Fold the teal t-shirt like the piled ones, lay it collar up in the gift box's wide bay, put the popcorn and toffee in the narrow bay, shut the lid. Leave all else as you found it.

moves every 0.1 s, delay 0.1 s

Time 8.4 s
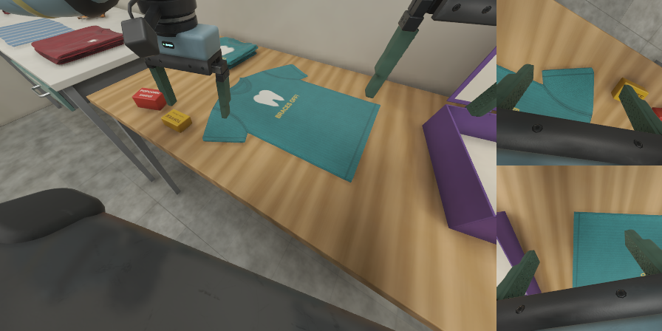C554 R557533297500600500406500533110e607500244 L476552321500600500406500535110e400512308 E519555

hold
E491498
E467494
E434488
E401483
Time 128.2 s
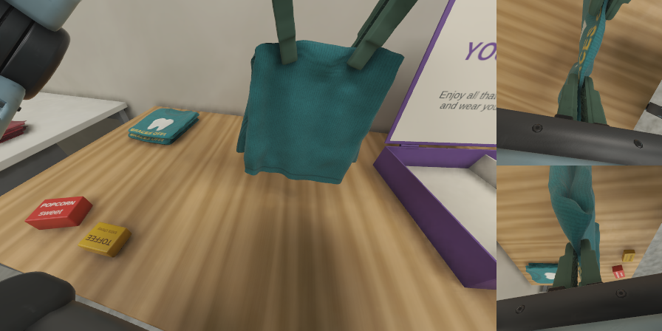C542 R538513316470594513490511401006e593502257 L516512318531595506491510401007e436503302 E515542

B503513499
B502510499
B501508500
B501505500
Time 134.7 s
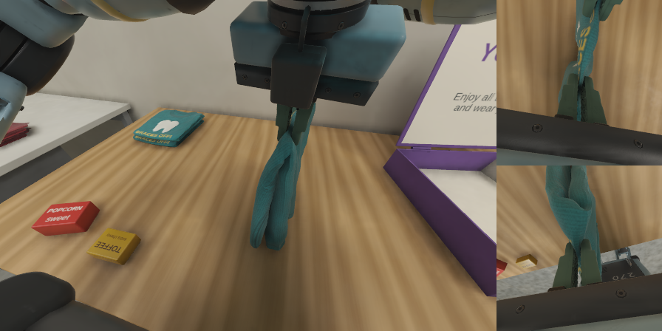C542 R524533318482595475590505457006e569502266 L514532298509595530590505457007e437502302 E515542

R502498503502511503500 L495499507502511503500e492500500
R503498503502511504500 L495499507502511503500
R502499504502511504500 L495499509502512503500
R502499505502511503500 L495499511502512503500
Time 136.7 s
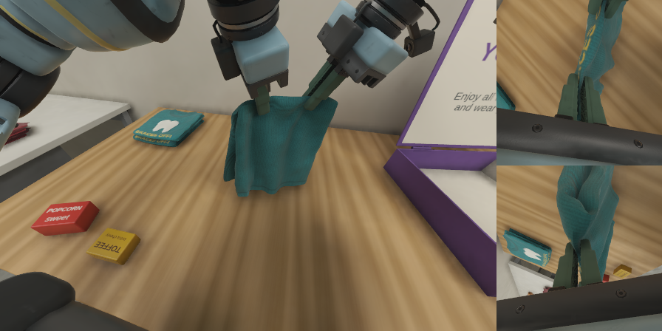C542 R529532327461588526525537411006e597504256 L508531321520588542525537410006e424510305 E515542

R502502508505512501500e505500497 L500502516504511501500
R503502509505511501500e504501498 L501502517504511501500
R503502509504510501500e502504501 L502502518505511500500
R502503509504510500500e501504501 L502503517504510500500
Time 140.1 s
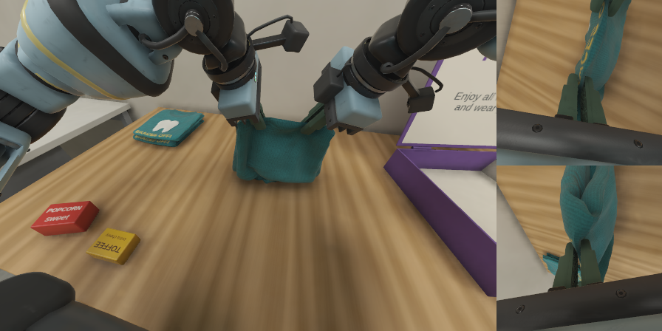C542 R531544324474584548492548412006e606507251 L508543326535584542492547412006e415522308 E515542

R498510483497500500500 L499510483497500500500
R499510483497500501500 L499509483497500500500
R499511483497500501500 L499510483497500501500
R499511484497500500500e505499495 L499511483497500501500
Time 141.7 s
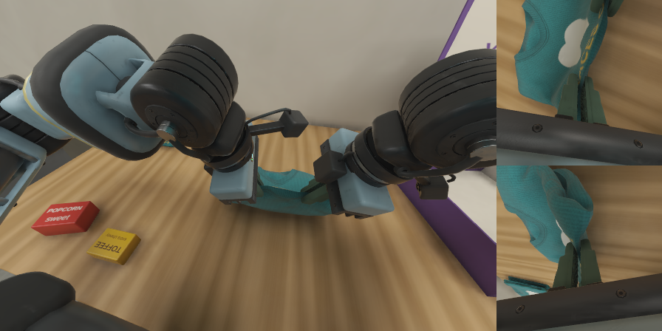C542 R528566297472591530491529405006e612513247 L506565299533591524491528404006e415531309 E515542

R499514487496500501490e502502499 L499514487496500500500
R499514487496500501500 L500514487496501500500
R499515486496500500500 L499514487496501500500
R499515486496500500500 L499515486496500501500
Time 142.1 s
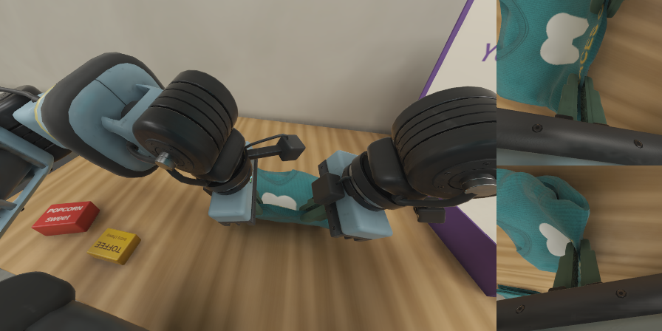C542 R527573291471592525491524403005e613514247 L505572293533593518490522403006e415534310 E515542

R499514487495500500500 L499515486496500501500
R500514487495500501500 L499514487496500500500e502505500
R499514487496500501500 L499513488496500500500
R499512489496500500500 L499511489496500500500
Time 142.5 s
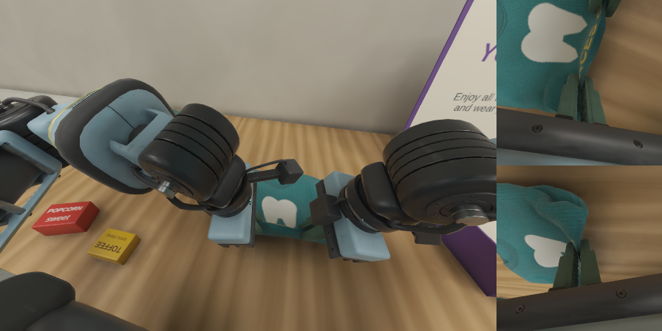C542 R527579285470594519491517402005e614517248 L505578287532594513491517402006e416537310 E515542

R499510491496500500500 L500510490496500500500
R499508492497500500500 L499508492497500500500
R500507493497500500500 L499507493498500500500
R500505495 L500505495498500500500
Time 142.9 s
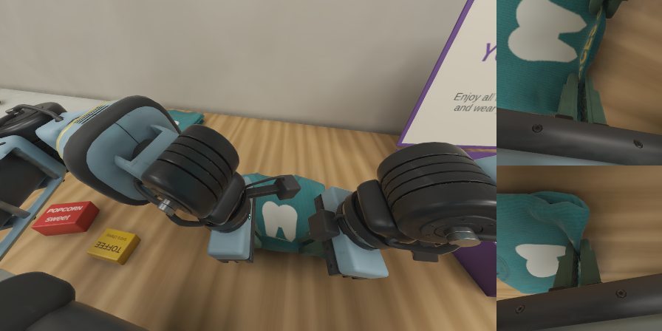C542 R526583281470594515491513401005e614519249 L504582283532594508491512401006e416540310 E515542

R500503497 L500503497
R500502498499500500500 L500502498
hold
hold
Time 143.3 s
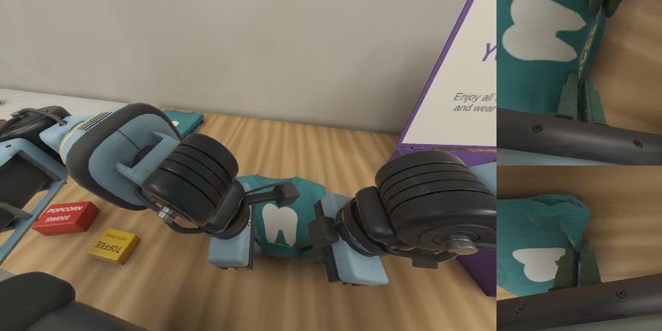C542 R526584280470595513491511401005e614520249 L504583282532594507491511401006e416541310 E515542

hold
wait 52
R500501499499500500511 L500501500498500501510
R499501498497501500523 L500502499497500501522
R499501497 L500502498497500501500
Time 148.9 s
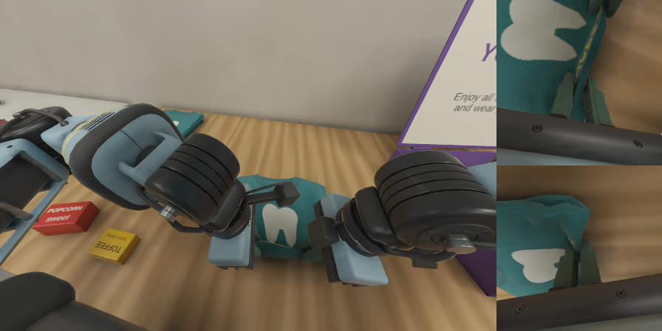C542 R526585280470595512491509401021e614520249 L504584282531595505491508401028e417541311 E515542

R500500496497500500511 L500500496498500500504
R500496495 L500496495498500500500
R500492496498500501500e500495497 L500492495498500500500
R499486496498500501500e500492496 L500486496498500500500
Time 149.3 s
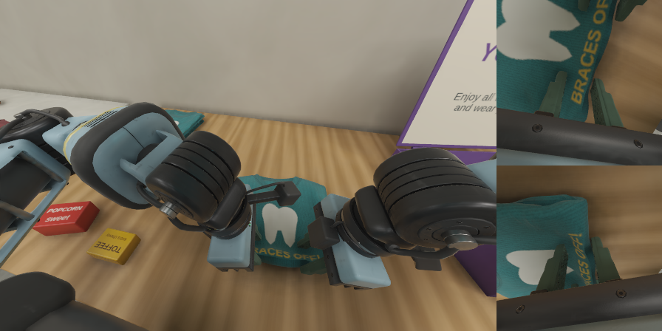C542 R526583278470595508491506401032e614519249 L504582280531595502491505401032e417541311 E515542

R499481496497500500504e500490496 L500481496498500500504
R500477498 L500477498498500500500
R500477501 L500477501
R500486501 L500485502
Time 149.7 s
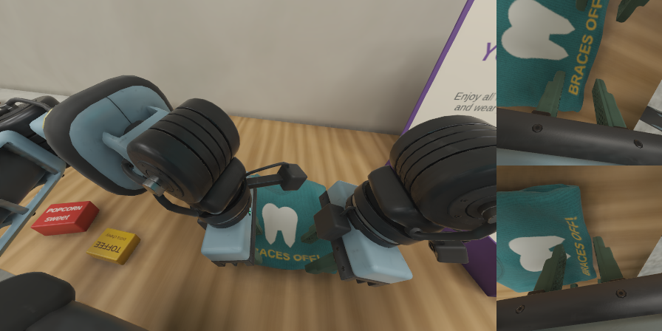C542 R526573277470595506491503400036e614515247 L504573279531595500491503400036e417536310 E515542

R500495501
L500500500
R500500500 L500500500
hold
R501499501501499500500 L499499502500499500500
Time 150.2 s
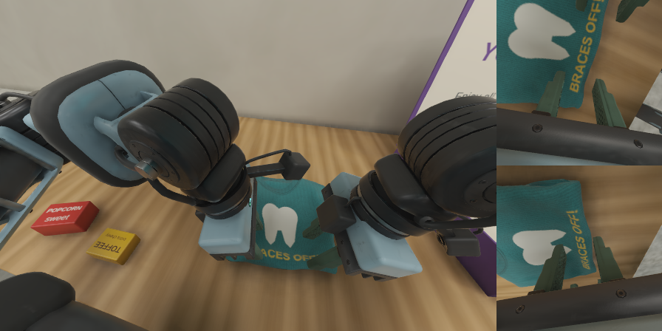C542 R526572277470595506491503400036e614514246 L504571279531595500491503400036e417535310 E515542

R503498502501497500500 L498498504499498501500
R505495504501495499500 L496496506498495501500
R507493506502493498503 L494493509497493502500
R510490509503490497500 L491491513496490502500e491492496
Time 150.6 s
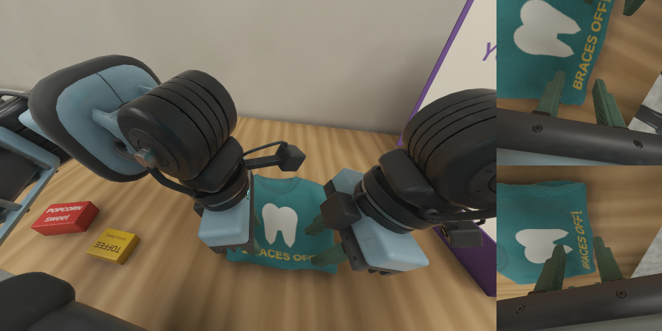C542 R528570279471595506498505400036e615514246 L502569282529596499498500400036e416534310 E515542

R512488512503487496500 L490489515496487503503
R513487514504485496500 L489488518495486504500
R514487515504485496500 L489489519494485504500
R514489515504485496500 L488490520494484504500
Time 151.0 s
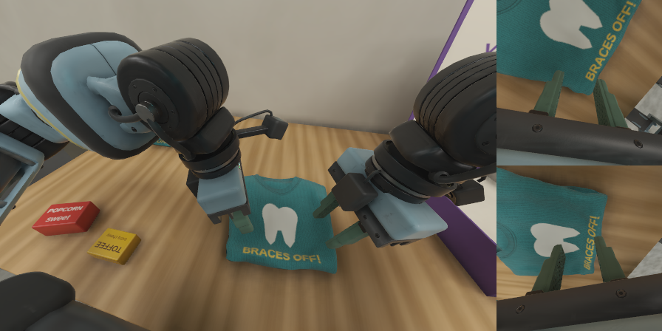C542 R534565284475597505519510402039e615514245 L498565290524597497519493402039e411531308 E515542

R513491516504484495500 L489491520494484503500
R512494517504483496500 L491494519495484503500
R511496517504483497503 L492497520495484503500
R511498517504484498500 L493498520496484502500
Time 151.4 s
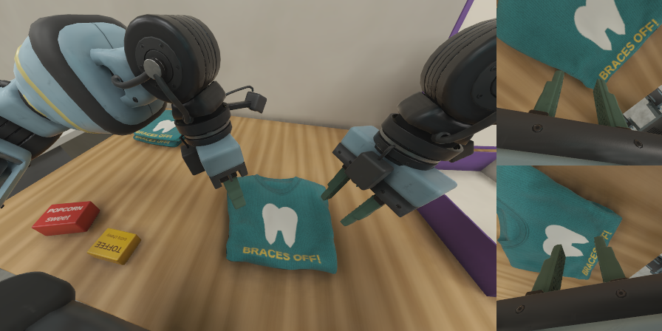C542 R540562291479598505544514411041e614515247 L494562299520598495542486411039e408530307 E515542

R510499518504484499500 L493499520497483501503
R509499518504483499500e498502503 L492499520497483501500
R509499518504483499500 L493499521496483501500
R509499519504483499500 L494499521496483501500e495496498
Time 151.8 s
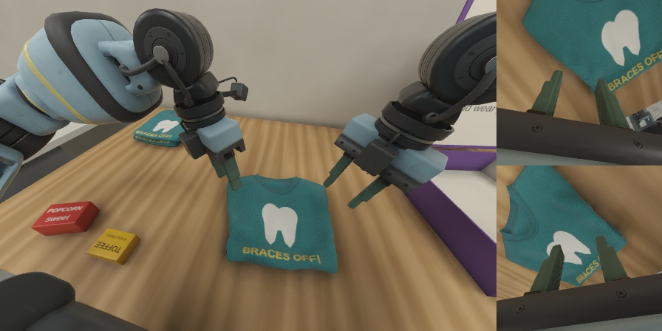C542 R544561299480598505565517426042e614517248 L491561308520598494564482425042e405530306 E515542

R510499520504483499500 L494499520497483501500
R509499520504483499500 L494499520497483501500
R508499520504484499503 L494500520497483501500
R508500520504484499500 L494500521497483501500
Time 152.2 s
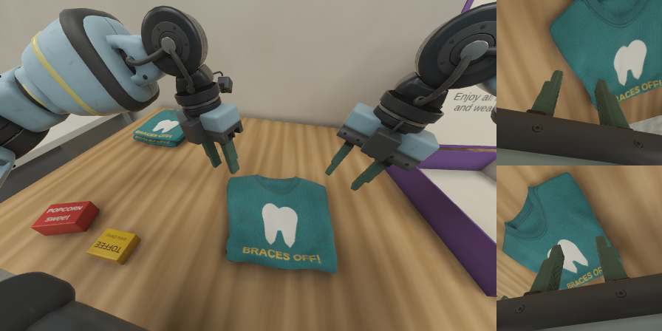C542 R548561308480598505582520446042e612519251 L489561317520598495581480446042e404529306 E515542

R508499521504483499500 L495499521497483501500
R507500521504483499500 L496499521497483501500
R506500521504483499500 L496500520497484501503
R506500521504484499500 L497500519497485501500
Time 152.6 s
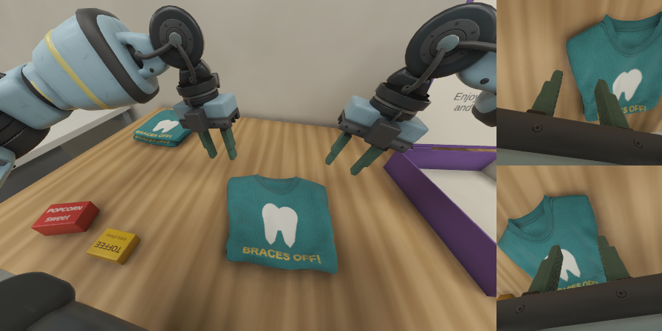C542 R551561316480598505592521467045e610521254 L487560325520598495592479466044e404529306 E515542

R505500519503486499500 L498500518497486501500
R504500515502489499500 L498500515498488501500
R502499512502491499500 L498500511498490500500
R501499508502494500500 L499500507499494500500
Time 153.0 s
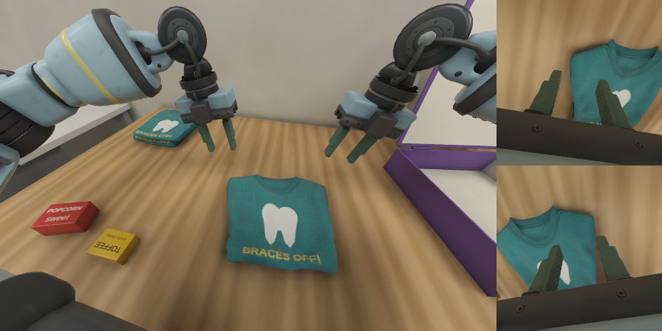C542 R553561324480598505597521488045e605523258 L486560332520598495597479488045e406529306 E515542

R501500505501497500500 L500500504500497500500
R501500503501499500500 L501500502500499500500
hold
hold
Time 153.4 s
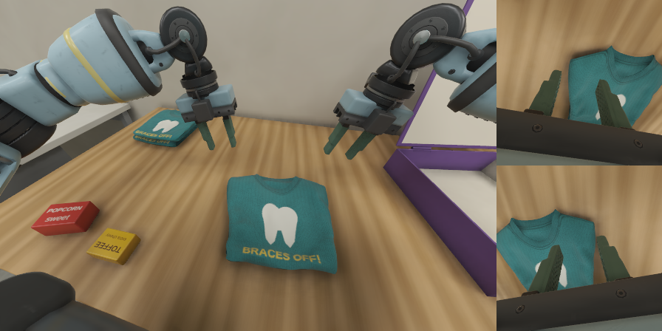C542 R554561325480598506597521491045e605523259 L486560334520598495597479491045e406529306 E515542

hold
R499502501499500500500 L501502500499500500500
R498505503498499499500 L503505502498500501500
R497510506496499499500 L505509505498500501500
R496513508495500499500 L507513506497501501497
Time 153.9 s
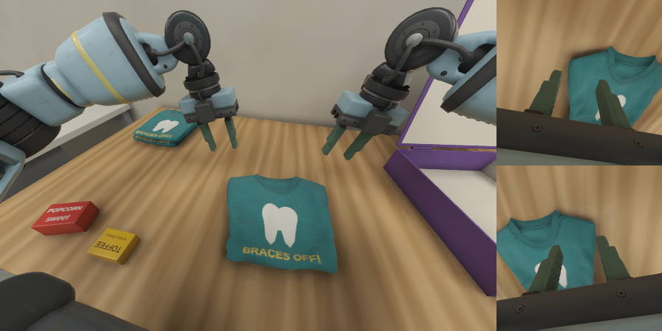C542 R553563327480598503598520491045e602524261 L487563335519598493598480491045e408530307 E515542

R495515509495500499500 L509515507496501502497
R495515510494499499497 L510516508495501502500
R495516510494499499500 L510516508496501502500
R494516510494499499500 L510515508496501502500
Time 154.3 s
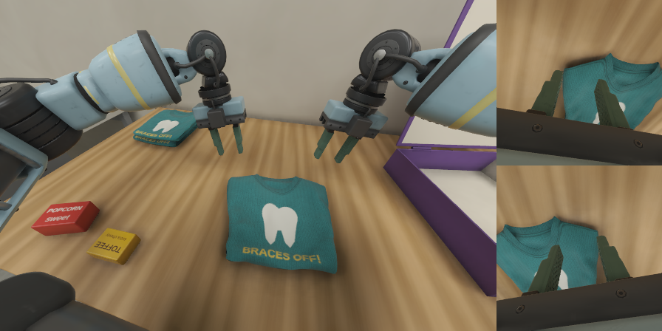C542 R551569331481598493598518490042e595527266 L492569338516598486598482491042e416532310 E515542

R494516510494499499500 L510515507496501501500
R494516510494500499500 L510516507495501501500
R495516511494500499500 L509516508495501502500
R495515511495499499500 L509516508496501502497
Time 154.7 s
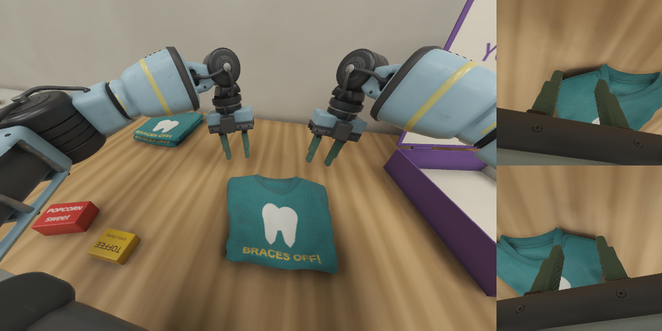C542 R548576335482597484598516490042e584531272 L496576341513597478598484490042e424536311 E515542

R494515509495499499500 L509515507497501502500
R495513509495499499500 L509513506497501501500
R496510507496500499500 L507510505497500501500
R498506504498500499500 L504507503498500501500
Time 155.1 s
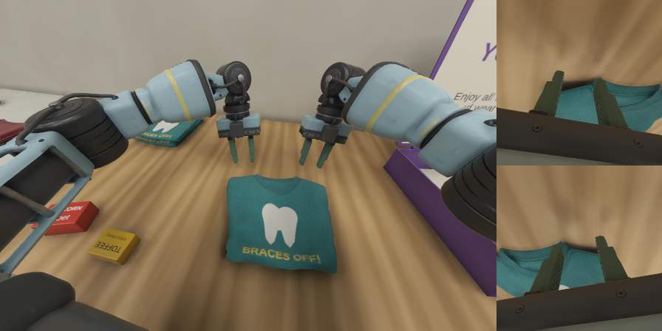C542 R546582339484596476598514490042e570535277 L500582344511596473599486490039e432538312 E515542

hold
hold
R500500500 L500500501
hold
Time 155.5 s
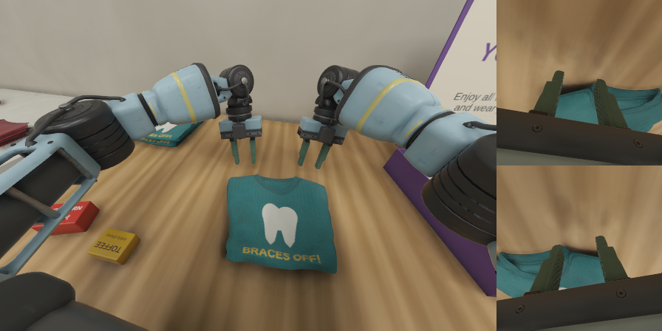C542 R546583339484596476599514490042e568535277 L500583344510596473599486490039e433539312 E515542

hold
R501499498500500500497 L499499498
R502498496501500499500 L497497496501500500500
R505496493503500499500 L494496493503500501500
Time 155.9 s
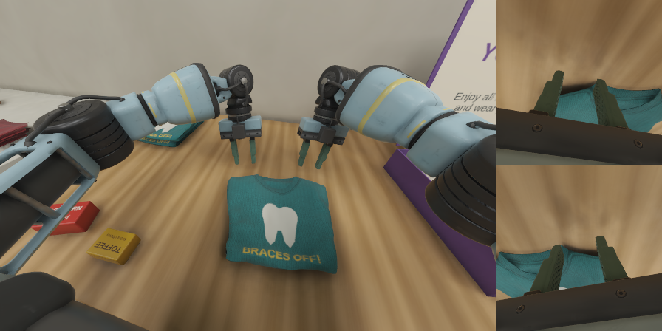C542 R547582338485596476599513490039e571534276 L500582343510596473599486490039e431538312 E515542

R506495489504501499500 L492495490504500501500e480492497
R508495486504501498500 L490495488505499501500e477493497
R507496485505501498500 L490496487505499501497e479495497
R506498486505501498500 L490498488505500501500
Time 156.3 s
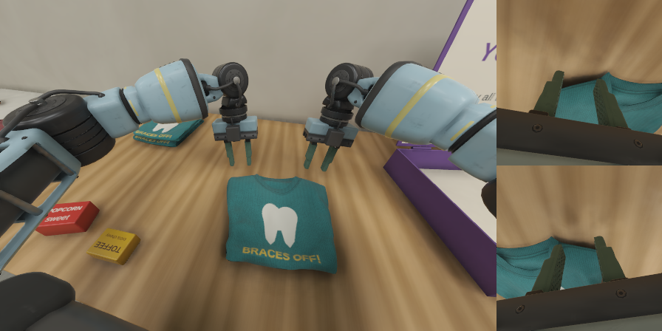C542 R549581333488598483599511490039e586532272 L495581338509598481599489490036e423536311 E515542

R507498486505500498497 L491498489506500501500
R506500487504500498500 L491500488505499502500
R505501488505501498500 L492500489505499502500
R505503487505501498500e520496488 L492502489506500501500
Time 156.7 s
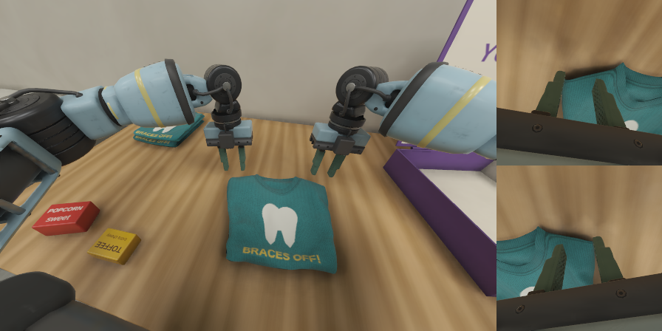C542 R552581327491599491599508489036e596530266 L491580334507599489599492490036e416535310 E515542

R505504487505500498500e518494488 L492504488506500501500
R504506489505500498500e515497490 L493506490505500502500
R503508492505500498500 L495508493505500501500
R502511496 L497511496503500501500
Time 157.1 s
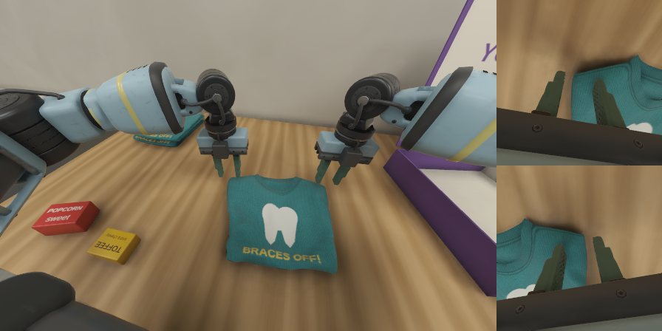C542 R553582323494600498599506489036e602529263 L489582330506600497599494489036e412534309 E515542

R501511499501500500500 L499511499502500501500
R500510500 L500510500
R500506500 L500507500
R500503500
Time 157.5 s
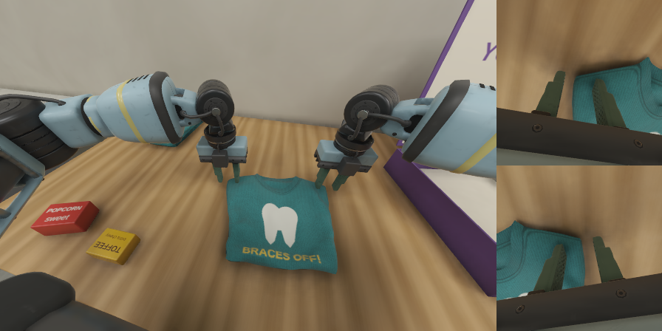C542 R554587322494600500599506490036e604531261 L488587329505600500599495489036e410536309 E515542

hold
R500500500
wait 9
R500503500500500499500 L500503500500499500500
R499506499 L501507501
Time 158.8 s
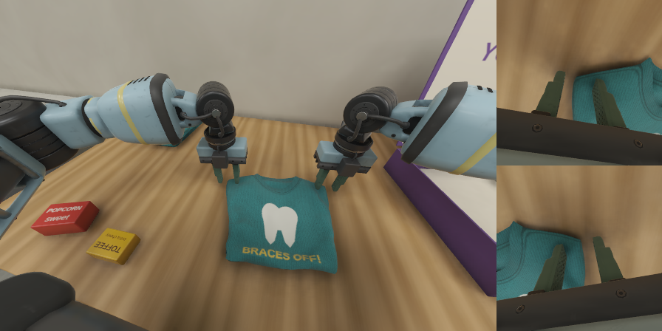C542 R554587322495600500599505490036e604531262 L488587329505600500599495489036e410537309 E515542

R499508499 L500509501
R500508500500501500500 L500508500
R500507501 L500507500500500500500
R500506501500500500500 L500506501
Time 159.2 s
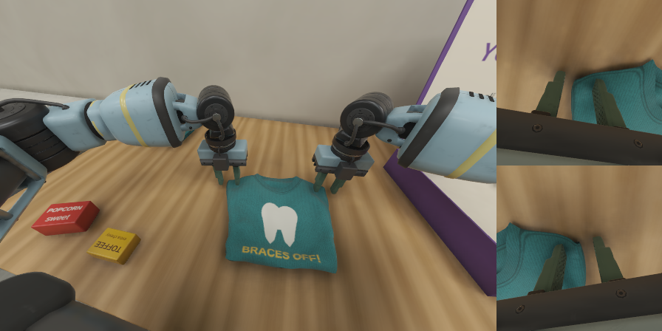C541 R554590322495600500599505489035e604532262 L488589329506600500599494490036e410538309 E515542

L500505501
hold
R501504500 L500504501
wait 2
R500504501500500499494 L500504500500500501494
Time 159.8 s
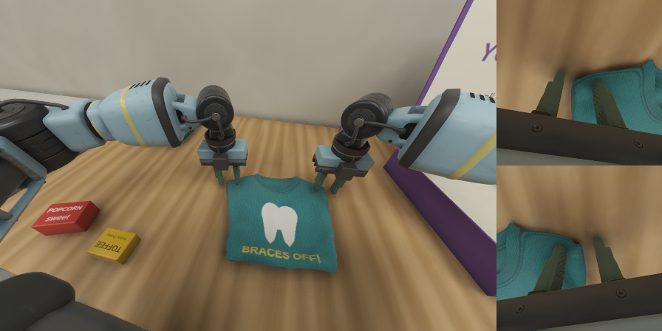C542 R554590322494600501599506489036e604532262 L488589329506600499599494490036e410538309 E515542

R499504501 L501503500
R499504501500500499492 L502503500500500501489
R499504501 L502503501
R499504500500500499494 L502504501500500501492
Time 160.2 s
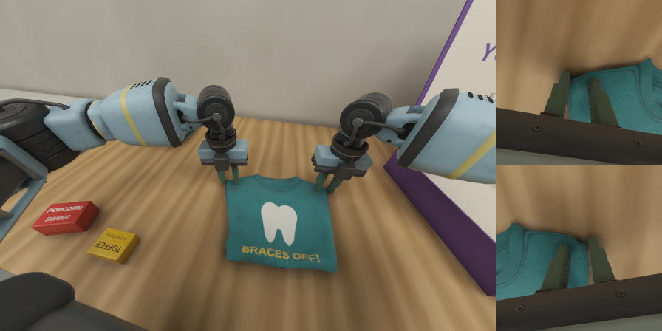C542 R553589322494600501599506489024e604532262 L489588329506600499599494490025e410538309 E515542

R498504500 L502504501
R498504501500500499492 L502503500500500501494
R497503501 L502503500
R498504500499500499496 L502504501500500501496
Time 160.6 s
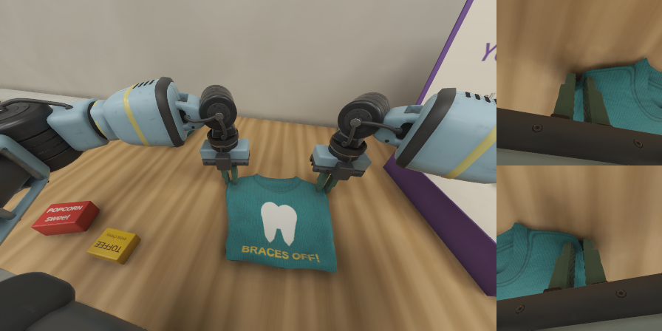C542 R552589322495600501599505489011e603532263 L490588329506600499599494490011e412538309 E515542

R498504500 L503504500
R499504501 L503503500500500501495
R498503501500500500495 L503503500
R497503500 L502504500
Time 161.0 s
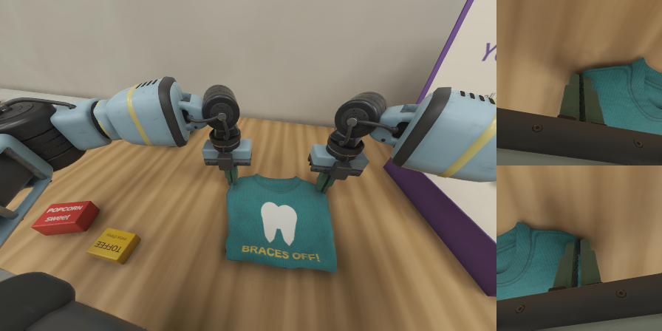C542 R551589322495600500599505489005e602532263 L491588329506600499599494490003e413538310 E515542

R498504500 L501504500500500500500
L501503500
hold
hold
R500503500
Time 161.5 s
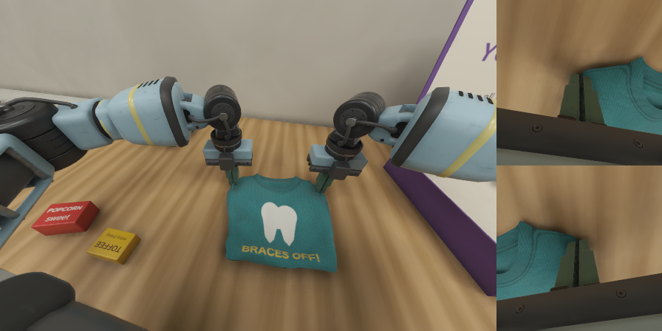C542 R550589322495600501599505489003e602532263 L492588329506600499599494490003e413538310 E515542

R500499501 L501501501
R500495501 L501498501
R499490501500499500500 L500492500
R499485500 L500486500
R500482500 L500482500
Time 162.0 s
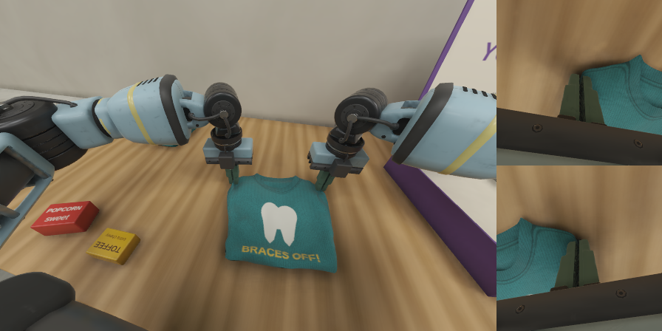C542 R550586322495600500599505490003e601530263 L492586329505600499599495490003e413536309 E515542

R500481500 L501481500
R500482500 L500482500
R500484500 L500484500
R500490500 L500491500
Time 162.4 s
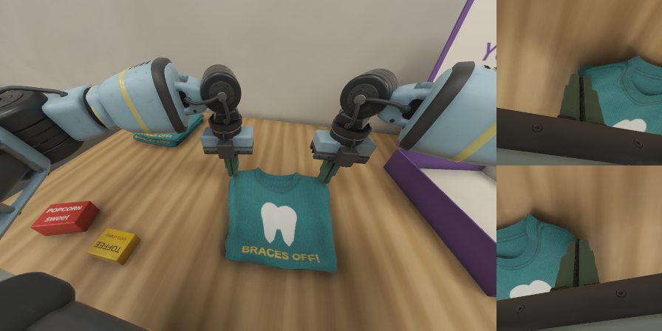C542 R550578322495600501599505490003e601526263 L492578329505600499599494490003e414532309 E515542

L500497500
hold
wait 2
R500498500 L500498500
R500496499501500500500 L501496499501500499500
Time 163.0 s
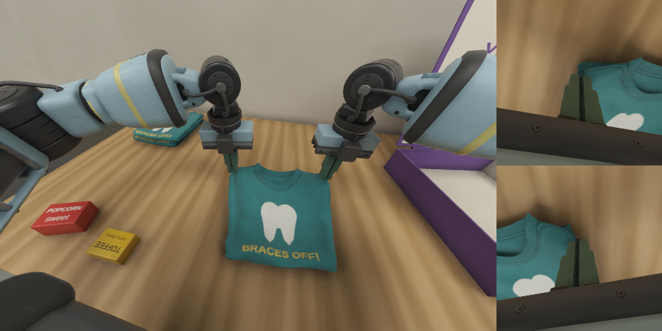C542 R550576322495600500599505490003e601526263 L492576329505600499599495490003e414532309 E515542

R500492499503500500500 L501492498502500498500
R500488498504500499500 L500488497502500498500
R499483497506500499500 L500484495502500497500
R499480497507500499500 L501480494503500495500
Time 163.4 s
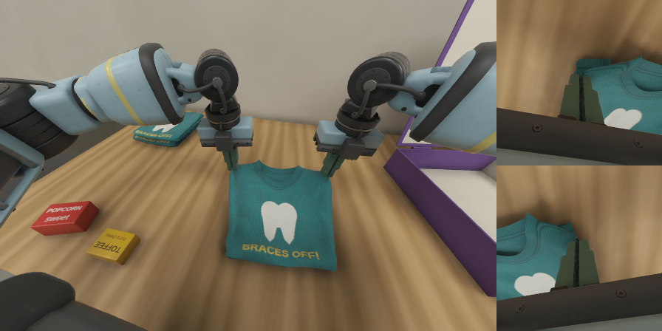C542 R550572322496600505599505490003e602523261 L492572328508600502599492490003e412530308 E515542

R499476498508500499500 L502476494504499494500
R499472498509500499500 L502472493504499494500
R500469499511499499500e506482488 L502470493503498492500e488487495
R501467500512497499500 L502467493502497490500
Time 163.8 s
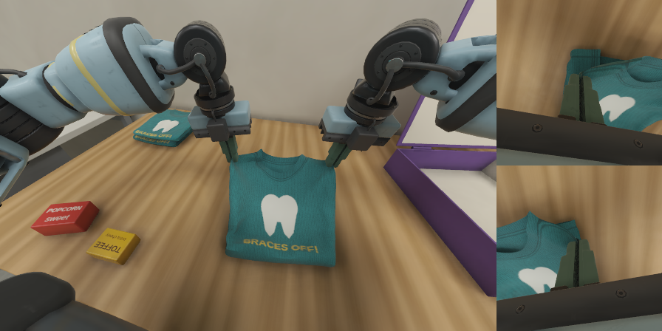C542 R550561321497598518599504491003e605517256 L493561325517598507598484490003e408526306 E515542

R501466502512495499500 L503466492501496489500
R503466504513495500500 L503465493500495488500
R504466505513495500500 L504466494500495487500
R504466505513494499500 L504467494500495487500
